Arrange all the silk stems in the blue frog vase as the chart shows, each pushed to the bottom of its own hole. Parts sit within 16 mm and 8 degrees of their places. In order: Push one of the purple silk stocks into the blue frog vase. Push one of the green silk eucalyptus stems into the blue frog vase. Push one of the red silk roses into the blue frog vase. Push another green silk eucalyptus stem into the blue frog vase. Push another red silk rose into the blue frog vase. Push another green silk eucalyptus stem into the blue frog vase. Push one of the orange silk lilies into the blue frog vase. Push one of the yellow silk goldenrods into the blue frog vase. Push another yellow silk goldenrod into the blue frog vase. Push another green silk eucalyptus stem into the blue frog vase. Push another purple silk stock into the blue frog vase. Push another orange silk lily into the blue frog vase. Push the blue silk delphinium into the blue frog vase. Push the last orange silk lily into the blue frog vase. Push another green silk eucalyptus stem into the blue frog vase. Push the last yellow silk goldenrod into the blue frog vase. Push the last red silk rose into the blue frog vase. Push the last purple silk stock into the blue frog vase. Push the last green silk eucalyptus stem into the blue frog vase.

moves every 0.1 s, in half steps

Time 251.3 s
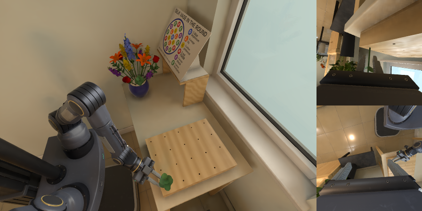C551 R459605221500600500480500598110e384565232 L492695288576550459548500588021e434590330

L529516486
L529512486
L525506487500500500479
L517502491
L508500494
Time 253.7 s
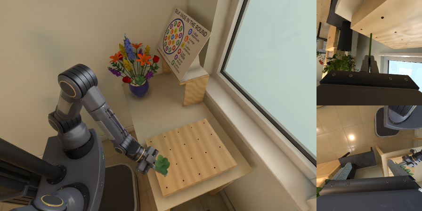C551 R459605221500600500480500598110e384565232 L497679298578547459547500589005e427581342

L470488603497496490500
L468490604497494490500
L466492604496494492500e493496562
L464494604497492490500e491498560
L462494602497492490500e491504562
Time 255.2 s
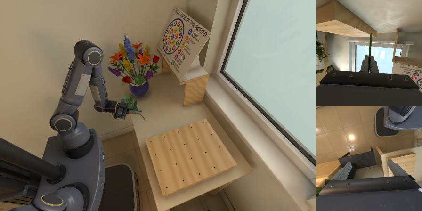C551 R459605222500600500480500598110e384565232 L462676382597521490510497599005e418586393

L439498599501470490500
L439496595501468490500
L435494593501466490500
L437492589501466490500
L441490583500464492500e462514538
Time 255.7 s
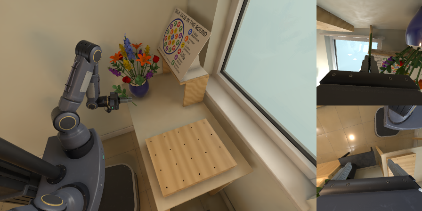C551 R459605222500600500480500598110e384565232 L445675407597512521479498598005e411593407

L446488579500462492500e446506537
L450486573501464490500e444504531
L456486568501464490500e461504518
L463484564500464492500e478500507
L469482560500464492500
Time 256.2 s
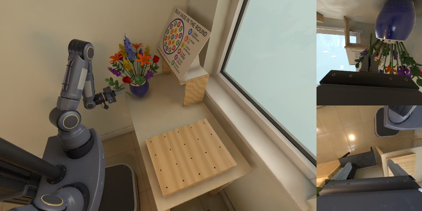C551 R459605222500600500480500598110e384565232 L433671427585505553447500585005e399594414

L475482561503462490500
L483482559503464490500
L493480554503466490500
L502480546503468490500
L510484539501474490500
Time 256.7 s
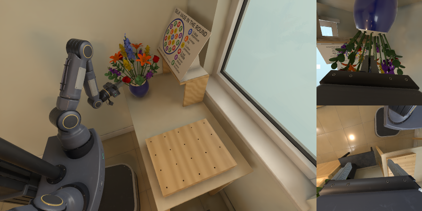C551 R459605222500600500480500598110e384565232 L431666441564496576424505565005e399592412

L512488529500480492500
L511490519502486494500
L507494510502492496500
L504498504
hold
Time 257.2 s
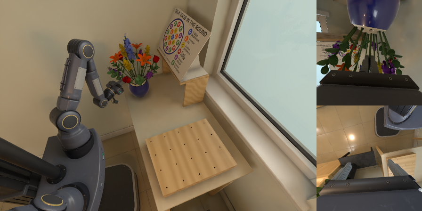C551 R459605222500600500480500598110e384565232 L433665445557493582419508557005e401592411

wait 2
L498498500
hold
L500500500
L502502500
L504506500
L502508502
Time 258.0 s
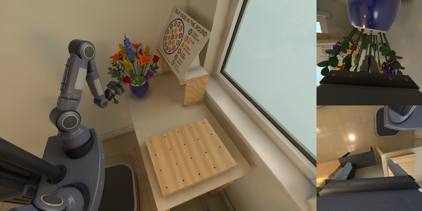C551 R459605222500600500480500598110e384565232 L434666446557493582419508558005e401593412

L502510504
L504510506
L506514508
L508520508
L509522511
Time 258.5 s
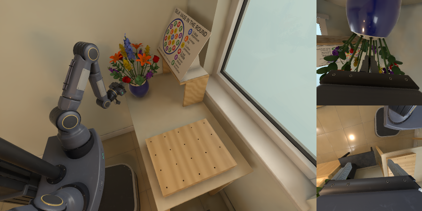C551 R459605222500600500480500598110e384565232 L436671448557493582419508558005e404597414

L509522513
L507520510
L508518508
L506514506
L502508504
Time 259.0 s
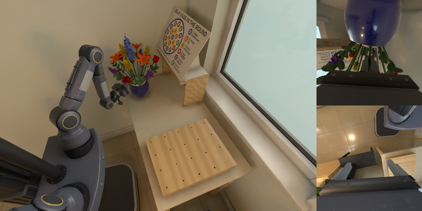C551 R459605222500600500480500598110e384565232 L438676451557493582419508558005e407603417

L502506502
hold
hold
hold
L500502500498500502516
L500500500
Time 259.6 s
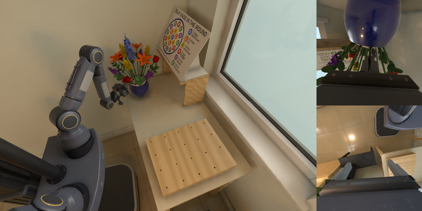C551 R459605222500600500480500598110e384565232 L438676451557493582418507557005e407603417

hold
L498500500500500500500
hold
L496498498
L493502490
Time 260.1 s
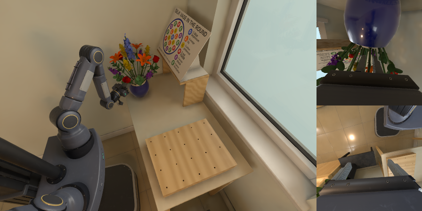C551 R459605222500600500480500598110e384565232 L438676451557493582418507557021e407603417

L489506483
L485510479
L479510477498504502500
L471512480496510506500
L461514486495514512500
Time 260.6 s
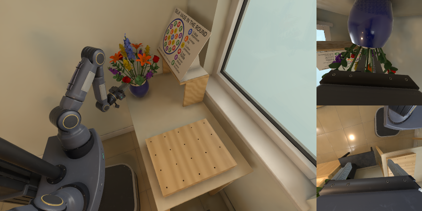C551 R459605222500600500480500598110e384565232 L433680446561497579421506561021e407606419

L445514487493520516500
L429512488491526520500
L412504491489526521500
L402494495485522523500
L402482499481516525500
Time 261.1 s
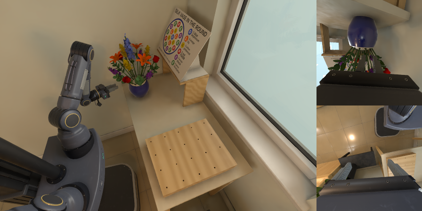C551 R459605222500600500480500598110e384565232 L411681444575519564435499576021e396600419

L410472505479510527500
L425466508479504525500
L441462509479500523540
L460464508483498519540
L470466506487496517540
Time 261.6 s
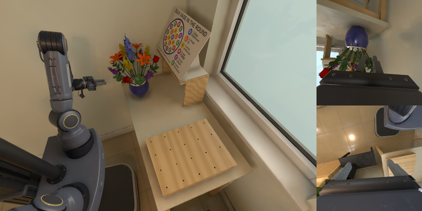C551 R459605222500600500480500598110e384565232 L394672446569545557437500577021e383576398

L480474503491496512540
L486482499494498506540
L492490500498500502540
L498496500500500502540
L500500500500500500540
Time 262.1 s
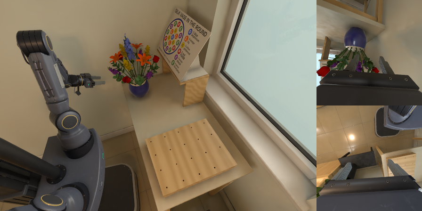C551 R459605222500600500480500598110e384565232 L391669446566550556436500577062e375569386

L500500500500500500540
L500500500500500500540
L500498500500500500527
hold
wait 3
L500500498
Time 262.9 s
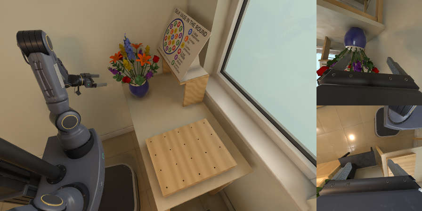C551 R459605222500600500480500598110e384565232 L391669446566550556436500576110e375569386

L500500496
hold
hold
hold
hold
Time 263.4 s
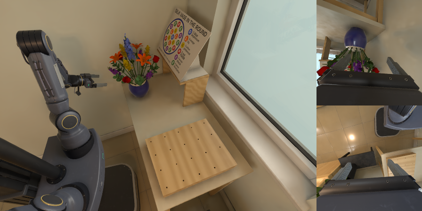C551 R459605222500600500480500598110e384565232 L392669446566550556436500576110e375569386

hold
hold
hold
hold
hold
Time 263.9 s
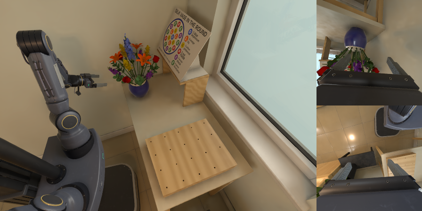C551 R459605222500600500480500598110e384565232 L392669446566550556436500576110e375569386

done
